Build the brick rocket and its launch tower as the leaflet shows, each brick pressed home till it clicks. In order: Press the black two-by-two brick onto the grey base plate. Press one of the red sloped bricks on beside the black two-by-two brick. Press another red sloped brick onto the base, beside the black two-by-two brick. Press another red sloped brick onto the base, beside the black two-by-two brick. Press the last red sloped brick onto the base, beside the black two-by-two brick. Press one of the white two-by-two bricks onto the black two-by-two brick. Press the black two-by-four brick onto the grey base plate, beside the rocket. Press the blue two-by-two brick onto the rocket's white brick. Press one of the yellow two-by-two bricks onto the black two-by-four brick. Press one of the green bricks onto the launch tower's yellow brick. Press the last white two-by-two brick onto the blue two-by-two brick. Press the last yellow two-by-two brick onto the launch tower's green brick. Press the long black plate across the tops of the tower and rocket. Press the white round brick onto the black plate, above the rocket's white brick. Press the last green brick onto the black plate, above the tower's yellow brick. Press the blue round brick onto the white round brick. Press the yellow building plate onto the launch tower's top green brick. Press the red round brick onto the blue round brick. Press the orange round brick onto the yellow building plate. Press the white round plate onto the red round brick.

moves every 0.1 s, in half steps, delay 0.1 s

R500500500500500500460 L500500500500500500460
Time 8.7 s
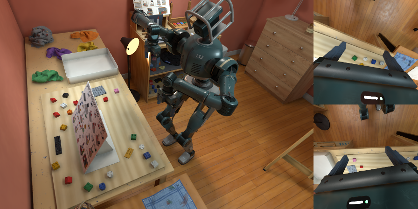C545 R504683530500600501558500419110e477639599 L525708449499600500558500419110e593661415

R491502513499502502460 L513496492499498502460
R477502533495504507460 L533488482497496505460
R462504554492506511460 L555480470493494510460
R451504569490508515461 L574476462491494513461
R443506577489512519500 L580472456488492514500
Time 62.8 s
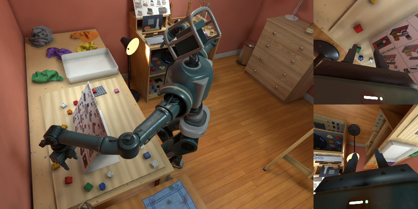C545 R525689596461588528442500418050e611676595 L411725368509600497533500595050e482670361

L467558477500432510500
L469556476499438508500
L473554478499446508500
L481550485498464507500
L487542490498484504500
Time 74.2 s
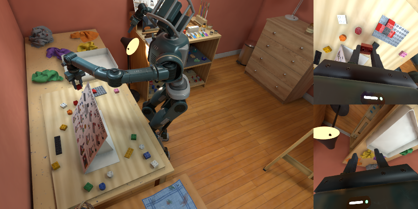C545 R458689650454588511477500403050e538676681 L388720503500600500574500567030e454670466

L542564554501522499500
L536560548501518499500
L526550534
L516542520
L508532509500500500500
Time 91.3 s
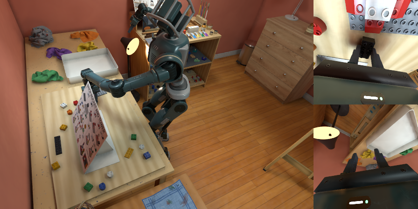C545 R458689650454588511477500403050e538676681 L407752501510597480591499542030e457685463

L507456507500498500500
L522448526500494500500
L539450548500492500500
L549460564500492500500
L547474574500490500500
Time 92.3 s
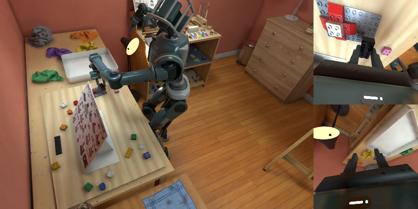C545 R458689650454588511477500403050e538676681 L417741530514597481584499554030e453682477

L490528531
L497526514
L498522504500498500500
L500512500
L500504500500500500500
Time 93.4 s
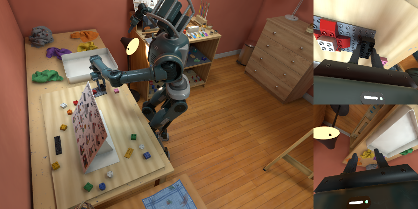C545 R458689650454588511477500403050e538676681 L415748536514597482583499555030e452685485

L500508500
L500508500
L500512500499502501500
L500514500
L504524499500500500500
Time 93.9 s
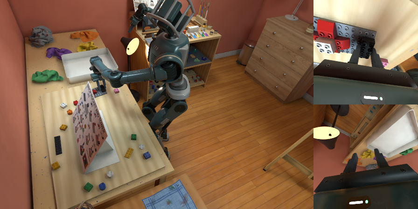C545 R458689650453588511477500403050e538676681 L416750536513597481583499555030e452686486

L507532496501500499500
L507532496
hold
L504516499
L500506500
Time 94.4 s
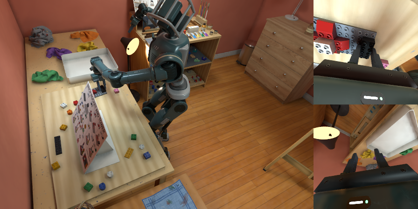C545 R458689650453588511477500403050e538676681 L415751536512597481583500555030e453687485

L500502500
hold
hold
L501502499500500497512
hold
L500500500
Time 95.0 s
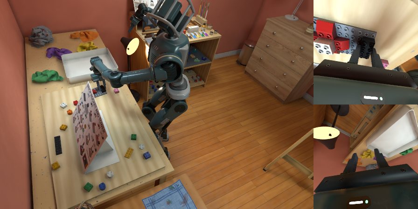C545 R458689650453588511477500403050e538676681 L415751535513597481583500555035e453687485

L501498501500500500500
L501484501
L497460500500500503500
L508448482500494503507
L532452452501486501500
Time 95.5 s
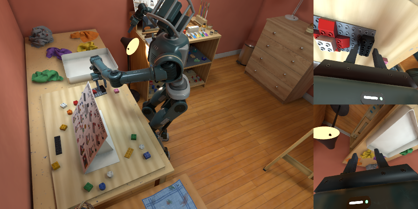C545 R458689650454588511477500403050e538676681 L415747536512597481583500555042e452685485

L548468428504478502500
L556486416504474502500
L560498412503474500500
L561500413501472501500
L560502412501470501500
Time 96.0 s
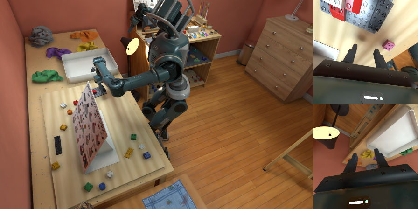C545 R458689650454588511477500403050e538676681 L427739517513598486571500570049e458683459

L560502412501470501500
L560502412503468503500
L558502413503468503500
L560502412501468501500
L558502413501468501500
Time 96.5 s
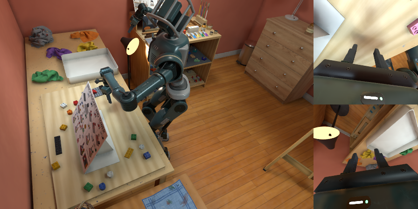C545 R458689650453588511477500403050e538676681 L443740493512599493548500588049e477682433

L556502413503466503500
L556500413501466504500
L557500414501466504500
L558502413501466504500
L556502413500468503500
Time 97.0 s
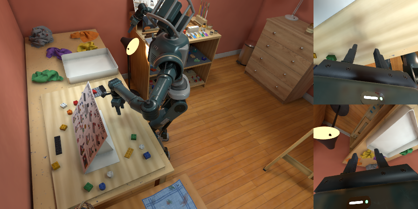C545 R458689650454588511477500403050e538676681 L459740469510599498518500598049e506676417

L556500413498468504500
L556500413500466506500
L556500413500468506500
L556500410500470503500e600468514
L556500410500470503500
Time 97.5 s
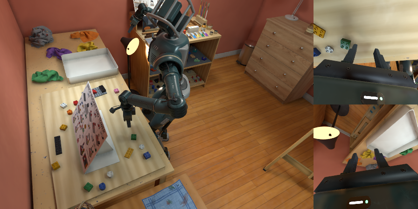C545 R458689650453588511477500403050e538676681 L474740445505600501487500599049e537665414

L556502413498470504500
L557502412497470503500
L554500411497472503500
L556500410497474503500e554486526
L554502414498478504500e547492524
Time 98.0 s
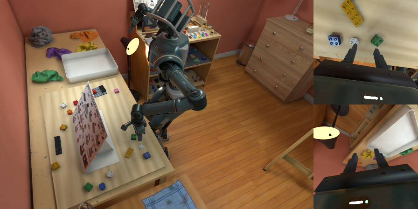C545 R458689650453588511477500403050e538676681 L489740420502600501460500592049e559657420

L551504420498482504500e535494520
L542510434499488501500e519494512
L530516453e506504503
L518516472e500502500
L506508489e500498500
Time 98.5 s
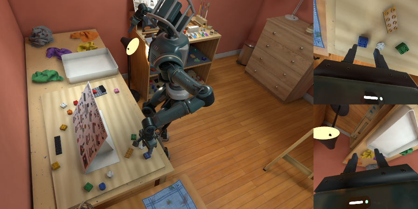C545 R458689650454588511477500403050e538676681 L502743401500600500448499585049e567656425

hold
hold
hold
L496518498500498500500
L493534495499498501495
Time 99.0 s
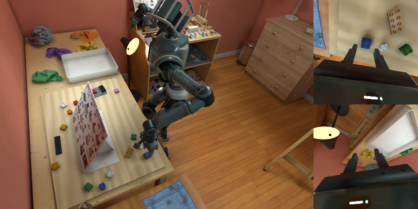C545 R458689650453588511477500403050e538676681 L503744399500600500448500585049e566656424

L494540497
L499536499500500500491
L500524500
L500512500
L501506501
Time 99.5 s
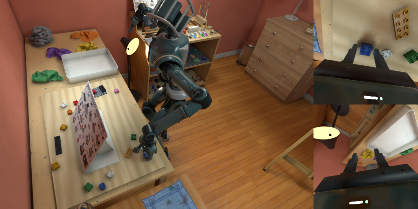C545 R458689650454588511477500403050e538676681 L502752399499600500447500585049e562658422

hold
hold
L499498499500500500460
hold
L500500500
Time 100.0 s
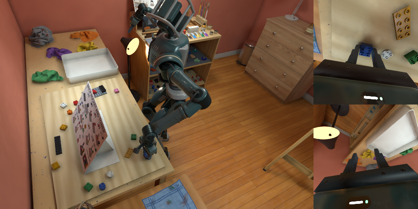C545 R458689650454588511477500403050e538676681 L502753399499600500447500585032e562658422

hold
hold
hold
L493484507499504501500
L482468519499510501500e514500506
L463464542499516501500
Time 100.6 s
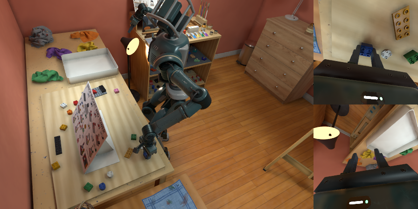C545 R458689650454588511477500403050e538676681 L501752399499600499448500585030e562658422

L442470564500520500500
L436478575500522500500
L435480580500522500500
L438482580499522501500
L438484580500522500500e453522478
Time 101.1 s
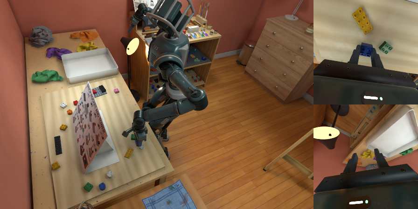C545 R458689650454588511477500403050e538676681 L487744416498600499464501593030e557659419

L437486583500524500500e444528478
L437486583500526500500
L439488581500528500500
L437490583500530500500
L439494584500530500500
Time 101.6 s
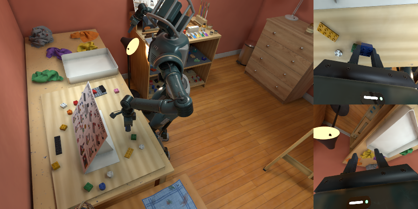C545 R458689650454588511477500403050e538676681 L470740439498600498487501599030e539665414

L440496583500530500500
L439496584500532500500
L439498584500534500500
L437498583499534501500
L436498581499536501500e398520532
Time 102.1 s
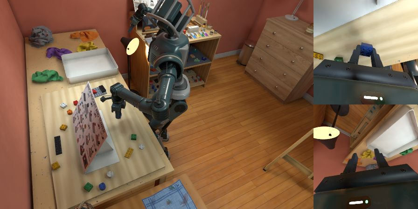C545 R458689650454588511477500403050e538676681 L453739462498600499517502598030e512674415

L435500580500534500500e399516541
L433500578500532500500e403514549
L431498578500532500500e409514555
L431498575500530500500e414508560
L428496575500528500500
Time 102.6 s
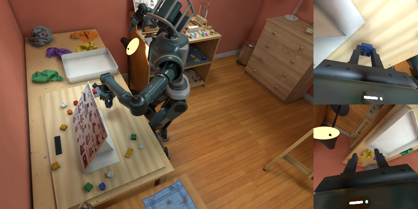C545 R458689650454588511477500403050e538676681 L435738484498600498547503588030e485679427

L425496572500528500500
L424494571501526501500
L424494571501524501500
L424494571500524500500
L422494569500522500500
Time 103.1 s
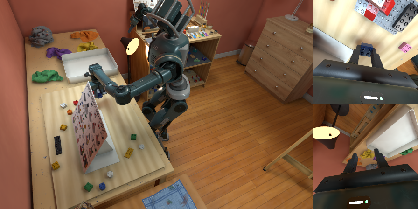C545 R458689650454588511477500403050e538676681 L415737504498600499568502573030e465680447

L425492564501520501500
L433494557503520500500
L449498545503518500500
L463504531501514501500
L481512515
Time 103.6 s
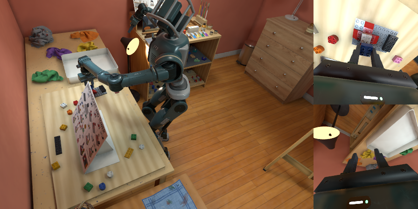C545 R458689650454588511477500403050e538676681 L397736521500600500581500558030e454679470

L494518503
L499512499500500500500
hold
hold
hold
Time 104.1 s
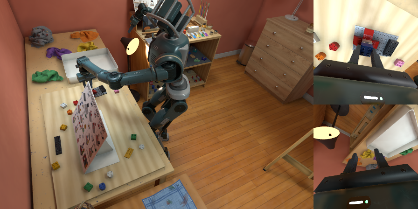C545 R458689650454588511477500403050e538676681 L395738523500600500583500556030e453680474

L500504500
L501506501503500500500
L501508501
L500508500
L500508500
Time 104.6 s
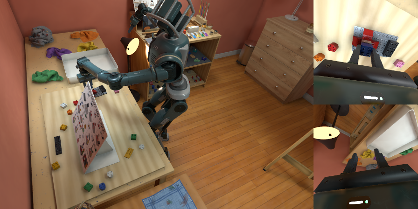C545 R458689650454588511477500403050e538676681 L395740523499600502583500556030e453680474

L500508500
L500510500
L501514499
L504520499499500499500
L506526497
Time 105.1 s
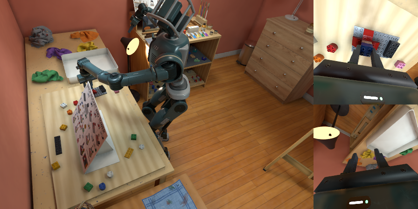C545 R458689650453588511477500403050e538676681 L395741523499600501583500556030e453681474

L506522497
hold
L504514499
L501506499
L501504499
hold
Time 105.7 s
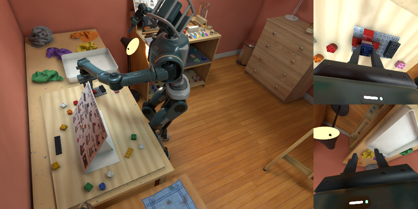C545 R458689650454588511477500403050e538676681 L395742523499600501583500556030e453682474

hold
L501502499500500500512
L500496500
L500472500
L499446499501500501507
L492428480504496504500
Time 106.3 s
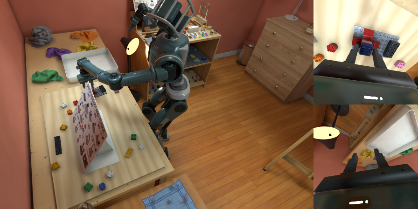C545 R458689650454588511477500403050e538676681 L395739523499600501583500556042e453680474

L486420458507494505500
L482422443511492506500
L480428431512490508500
L482434421511488509500
L483440417512488510500
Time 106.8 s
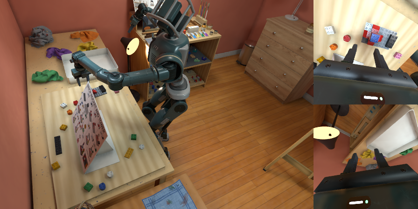C545 R458689650453588511477500403050e538676681 L391719511494599508580500561050e456672462

L485444416514490512500
L486448415512490510500
L489450412512488510500
L491452410512488510500
L494456408511490512500
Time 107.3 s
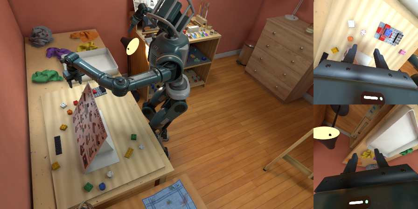C545 R458689650454588511477500403050e538676681 L387704488482597519572500569050e464668446

L495460406510490510500
L501472409508490509500
L503482415507492507500
L504498436504496504500
L503510459503498503500
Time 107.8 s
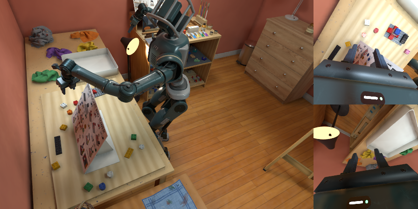C545 R458689650453588511477500403050e538676681 L387694463471592525566500575050e473667435

L502510479
hold
L500500500
hold
hold
B499502498
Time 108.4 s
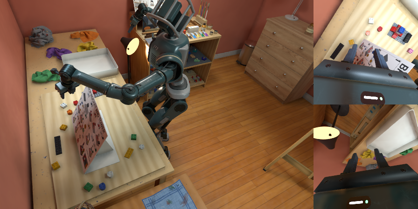C545 R458689650454588511477500403050e538676681 L387696457470592526565500576050e476668433

B497506495
B495511492
B493515489
B492518485
B490521482
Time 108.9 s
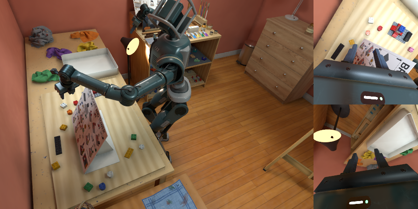C545 R463689647454588512475500403050e543676677 L387696457471592527568500574050e475668431

B489525479
B488528477
B486531475
B485533473
B485535472
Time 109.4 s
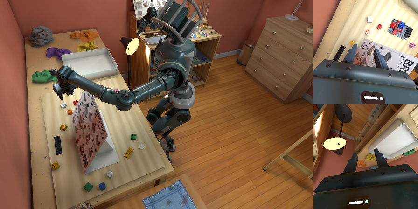C545 R479689638455588516466500406050e560676662 L387696455473592529574500568050e472668422

B484537470
B483538469
B483538469
B483539469
B484538469
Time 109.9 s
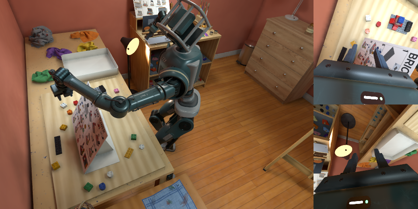C545 R499689624457588521456500410050e582676639 L386696453477592532581500559050e467668411

B484537470
B484535471
B485534472
B486532474
B487530476
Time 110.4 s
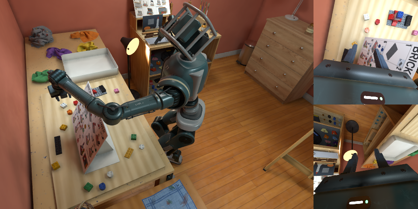C545 R516689608460588526446500416050e600676614 L385696451480592535587500549050e460668400

B488526479
B490523481
B491519484
B493515487
B495512490
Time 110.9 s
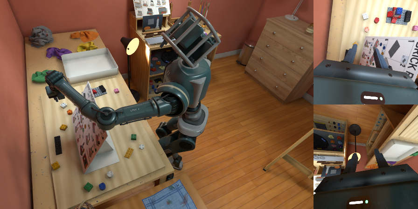C545 R526689597462588529440500420050e612676595 L384696449483592536590500543050e455668392

B497508494
hold
hold
hold
hold
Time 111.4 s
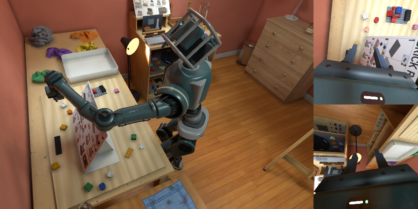C545 R528689595462588529439500421050e614676590 L384696449484592536591500541050e454668391

hold
L506506476502498501500
L511514453506496502500
L515524428509494504500
L516530414511492505500
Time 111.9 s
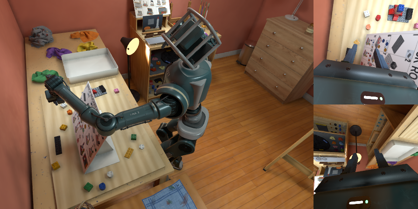C545 R528689595462588529439500421050e614676590 L385698442482590538590500543050e456669385

L517534407511492505500
L513536410512490507500
L508542412514490508500
L503546410514490508500
L497550412512488507500
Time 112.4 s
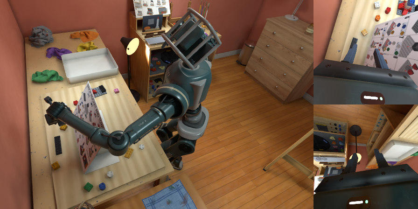C545 R528689595462588529439500421050e614676590 L388708418472584547586500551050e471673365

L493554417512488507500
L487560421514490508500
L482564423513490510500
L478566428511490509500
L475566429510490508500
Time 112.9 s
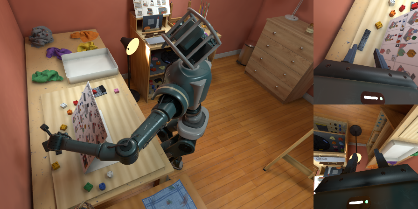C545 R528689595462588529439500421050e614676590 L385724396461575553580500560050e481675357

L476564438508492508500
L480560444506492507500
L486552462
L492540477502498501500
L498522490
